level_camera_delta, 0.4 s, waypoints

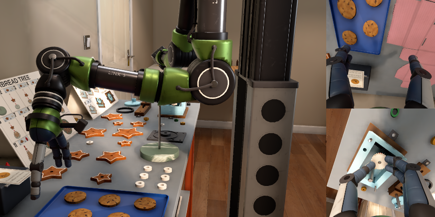R 52 369 1638, 0 100 0, -86 0 -51, 21, tips 0 -20 146, 12 17 147, -12 17 147. L -242 319 656, 0 100 0, -8 0 -100, 126, tips 0 75 145, 12 -74 147, -12 -74 147. Base. Camera 1302, 0 25 97, 100 -1 0

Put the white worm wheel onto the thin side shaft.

R500504500500500500485t500507498i500495498m500495498 L500500500m500500500 B500500500
